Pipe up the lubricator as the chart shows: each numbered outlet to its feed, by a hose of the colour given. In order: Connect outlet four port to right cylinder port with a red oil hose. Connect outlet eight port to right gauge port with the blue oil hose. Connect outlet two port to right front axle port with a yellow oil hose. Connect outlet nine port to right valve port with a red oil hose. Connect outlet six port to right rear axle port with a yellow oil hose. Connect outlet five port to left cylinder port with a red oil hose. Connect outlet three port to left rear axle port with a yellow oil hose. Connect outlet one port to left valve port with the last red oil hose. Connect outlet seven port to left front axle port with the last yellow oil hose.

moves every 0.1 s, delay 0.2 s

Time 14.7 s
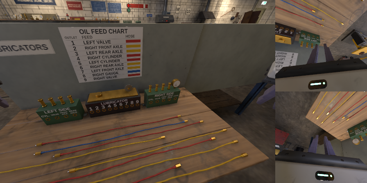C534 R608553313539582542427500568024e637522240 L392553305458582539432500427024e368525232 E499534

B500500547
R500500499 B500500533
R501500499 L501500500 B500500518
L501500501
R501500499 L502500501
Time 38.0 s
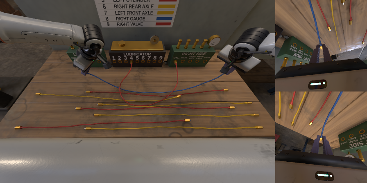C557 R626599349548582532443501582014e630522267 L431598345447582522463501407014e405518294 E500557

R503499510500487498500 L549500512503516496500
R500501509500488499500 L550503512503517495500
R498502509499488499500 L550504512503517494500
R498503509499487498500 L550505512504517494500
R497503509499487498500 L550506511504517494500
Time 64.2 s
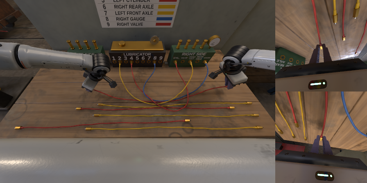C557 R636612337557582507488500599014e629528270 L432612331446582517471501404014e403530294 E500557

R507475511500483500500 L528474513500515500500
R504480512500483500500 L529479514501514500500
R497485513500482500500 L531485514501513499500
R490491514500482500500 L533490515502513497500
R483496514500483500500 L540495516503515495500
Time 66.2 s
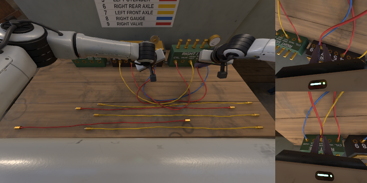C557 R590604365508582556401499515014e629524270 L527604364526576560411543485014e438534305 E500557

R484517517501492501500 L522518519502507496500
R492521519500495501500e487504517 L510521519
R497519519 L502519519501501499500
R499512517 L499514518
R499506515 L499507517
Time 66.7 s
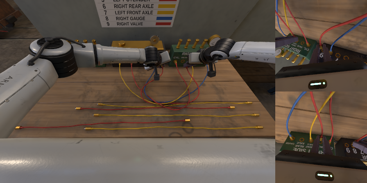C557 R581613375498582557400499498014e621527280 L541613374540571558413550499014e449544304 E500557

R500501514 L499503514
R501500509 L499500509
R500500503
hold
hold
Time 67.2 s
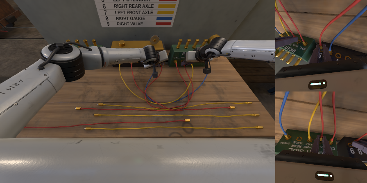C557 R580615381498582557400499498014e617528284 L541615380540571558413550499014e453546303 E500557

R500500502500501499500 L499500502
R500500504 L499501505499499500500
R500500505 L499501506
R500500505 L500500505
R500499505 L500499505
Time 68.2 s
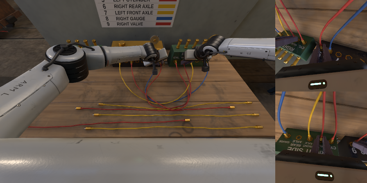C557 R580615384499583556400500499014e615529287 L541615384540572557413550498014e455546303 E500557

R500498513 L498498513
R500498515 L498498515
R500498514503500500500
hold
hold
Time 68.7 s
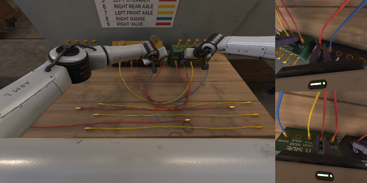C557 R580615386499584555400500499014e613529289 L541615386540573556413550498014e457547303 E500557

R500498507 L499499507
R500499504 L499499504
R500500500 L499500501
R500500498 L500501498
R500500497
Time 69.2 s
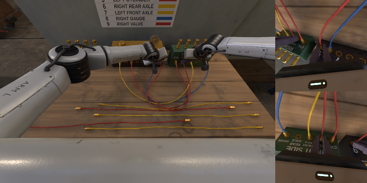C557 R580615386500583556400500499014e613529288 L541615385540572557413550498014e456547303 E500557

L499501498
hold
hold
R500500497500500500510 L500501498499500500510
hold
R500500497
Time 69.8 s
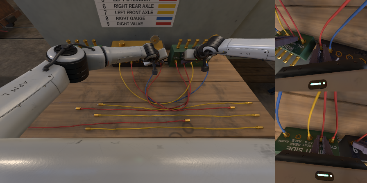C557 R580615385499581558400500499014e615529286 L541615385540571558414550498014e456547302 E500557

hold
L500501497
hold
hold
hold
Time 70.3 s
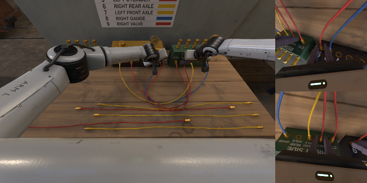C557 R580615385499582558400500499024e615529286 L541615384540571558414550498024e455547303 E500557

R500489492 L494490492
R501478484 L488480484
R509469478500501500500 L479472478
R518468474499502500500 L473470474500498501500
R528477473499508500500 L467478472498493503500
R535488473499514500500 L463488472496487504500
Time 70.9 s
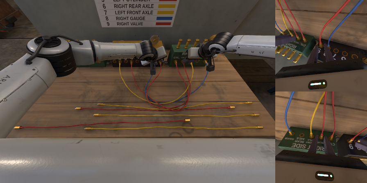C557 R583605377500582558400500500024e623524277 L534606377540571558414550498024e440538305 E500557

R536497475500517500500e514497478 L463496474495484505500e484485499
R534500477500518500500 L465500476495484505500e490488499
R532501477499519500500 L466502477495483505500e493491499
R532502477499519500500 L466502476495483506500
R532502476500518499500 L466502476495483506500
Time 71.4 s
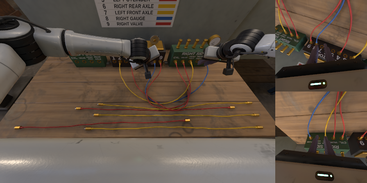C557 R601600364515582556404499528024e631523265 L515601362520577561414543473024e431531304 E500557

R531501476500518499500 L466502476495483506500
R531501477499518500500 L466501475495483506500
R531501477499518500500 L466501475495483505500
R531501476500518500500 L466501475495483505500
R530501476500518500500 L466501475495483506500
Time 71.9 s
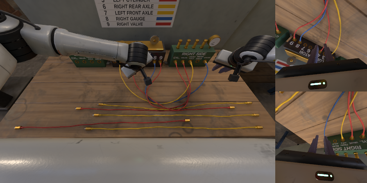C557 R617601352532582548417500556024e634525259 L499602350496582557422533446024e429529304 E500557

R530501476499518499500 L467501475495483506500
R531501476499519499500 L467501474494483506500
R531501475500519500500 L466500474494483506500
R530501475500518500500 L467500474495483506500e497493499
R530501475500518500500 L468501473496483505500e498482498
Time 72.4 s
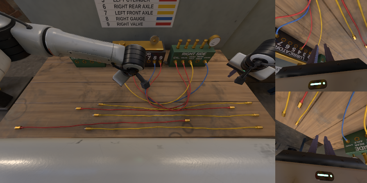C557 R636602338548582532445500583024e638528251 L479602335470586542443519420024e425528303 E500557

R529501475499518500500 L468500473495483505500e498479497
R529501475499518499500 L468500473495483506500e496484497
R529501476500518499500 L468500473495483506500e497486497
R529505476500518500500 L469503474495484505500e494493497
R526510477500517500500 L472508476495485504500e491503498
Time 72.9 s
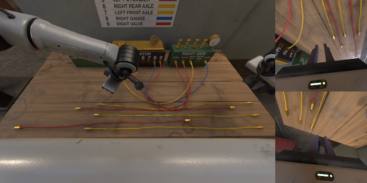C557 R652602324556582514476500597024e639530245 L461602320451584522469508405024e423519301 E500557

R519518483500513499500 L479517482496488503500
R512524490500508499500 L486525489498493503500
R506527495 L494527495499497502500
R502524498 L499524498
R500514500 L500514499
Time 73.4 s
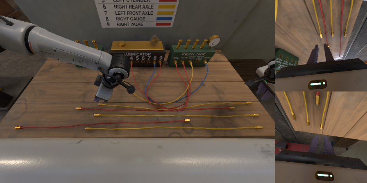C557 R663611315558582500500500600024e639531246 L450611310443582506490500401024e421525302 E500557

hold
R499500500
hold
R499501500 L500501500
R498509500500500501500 L501509500500499499500
R496517499500499501500 L501518499500498499500
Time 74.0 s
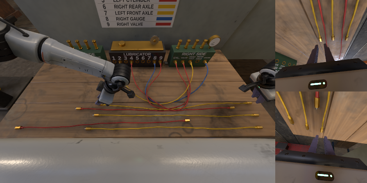C557 R663616315558582500500500600024e639532247 L450616310443582506490500400024e421527302 E500557

R497519499e499505506 L501520500500498500500
R499517500e499508505 L501517500e503508502
R500514501 L500514500
R500512500 L500511500
R500507500 L500507500
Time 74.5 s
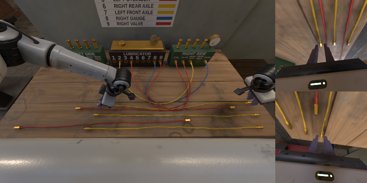C557 R662624314557582501499500600024e638533249 L450624310443582504493500400024e424532303 E500557

L500503500
hold
hold
R500500500500500500476 L500500500500500500476
hold
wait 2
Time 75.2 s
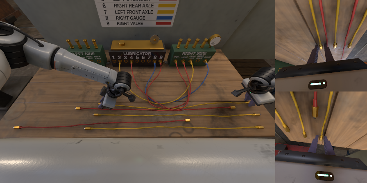C557 R662626314557582501499500600024e638533250 L450626310443582504493500400024e424533303 E500557

hold
hold
hold
hold
hold
hold
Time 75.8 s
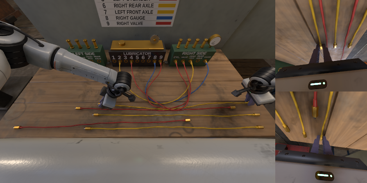C557 R662626314557582501499500600014e638533250 L450626310443582504493500400014e424533303 E500557

R498487500 L502487500
R495473500500499500500 L505473501500501500500
R493461502500496500500 L507461503500504500500
R493456508499492500500 L508456508500508500500
R493460522499487500500 L509460522500512500500
R494468535500484500500 L510468536499515501500
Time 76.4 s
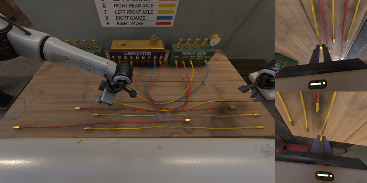C557 R659611316557582505492500600014e639532244 L453611312444582509486501401014e423523302 E500557

R493476542500483499500 L511475543500516501500
R492481542500483499500 L513480543501516500500
R487485537500482499500 L516486539501517499500
R484490532500482499500 L518491533501517498500
R482495527500482499500 L521495528502517498500
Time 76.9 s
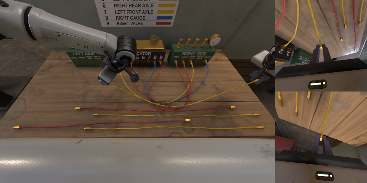C557 R654598336553582522461501592014e638529250 L460598333449582524457500410014e426516301 E500557

R480498524499482499500 L523498525502517497500
R478501521499482499500 L525501522502516497500
R476502519499483499500e498497506 L526503520502516497500
R476503517500483499500e498495505 L527504518502517497500
R475505516499482499500e499498503 L528504517503517496500
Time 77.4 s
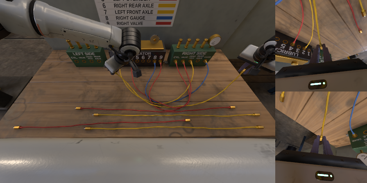C557 R644597348546581536435504576014e637528254 L471597345461583539434504425014e428515302 E500557

R474505515499482499500e499501503 L529506515502517496500
R474506515499482499500 L529506515502517496500
R474505515499482498500 L528506515502516496500
R474505514499483498500 L528505515502516496500
R473505514499483499500 L528505514502517496500
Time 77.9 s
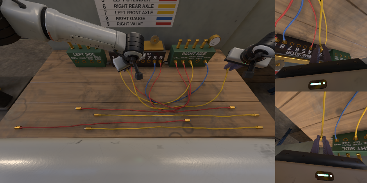C557 R630600357534581548413507549014e635528257 L486600355481583552414512450014e431518303 E500557

R474506514499482499500 L529505513502517496500
R474506514499482499500 L529506514502516497500
R474507514499483499500 L529506515502516497500
R475509516499484498500 L527509516502516496500
R477513518500485499500 L523512518502514496500
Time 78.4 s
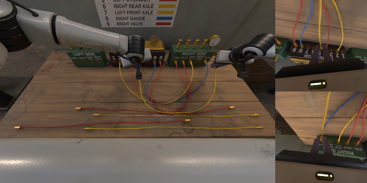C557 R614604366517581555402511515014e633529262 L504604364505582557403519482014e433523304 E500557

R485518520500490499500 L515518519502510498500
R493521520500495500500e488502520 L508521520501505499500
R497519518500498500500 L503519519
R499512518 L500514517
R500506516 L499507516
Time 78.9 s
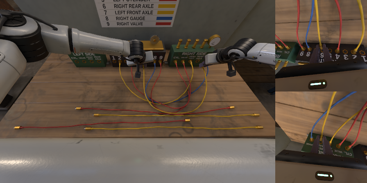C557 R607612375509582557401512498014e628530271 L511612373517580557402522498014e436530305 E500557

R500502514 L499502515
R500500509 L500500509
hold
hold
hold
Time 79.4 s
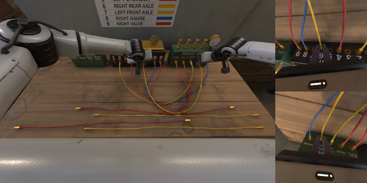C557 R607615382509582557401512498014e623531278 L511615380517580557403522498014e440534305 E500557

R500500502 L499500503501500500500
R500500504 L499500506
R500500506 L499500507
R500500507 L500499506
R500499506 L500499506
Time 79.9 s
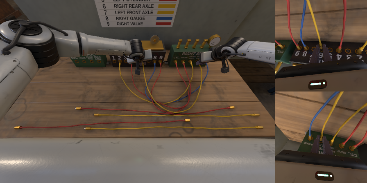C557 R607615384509582557401512498014e622532279 L511615382517580558403522498014e440534305 E500557

R500499508 L499498508
R500499510 L499498510
R500498511 L499498512
R500498513 L499498513502500499500
R500498515 L499497515
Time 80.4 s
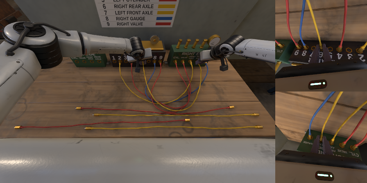C557 R606615386509582556401512498014e621532281 L511615384517581556403522498014e441535306 E500557

R500497514503499500500
R500497510
hold
hold
R500498507 L499498507
R500499503 L499499504
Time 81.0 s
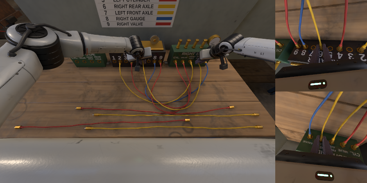C557 R606615387509583555401512498014e619532283 L511615385518581556403523498014e442536306 E500557

R500500500 L499500500
R500500497 L499500498
R500500497 L499500497
hold
hold
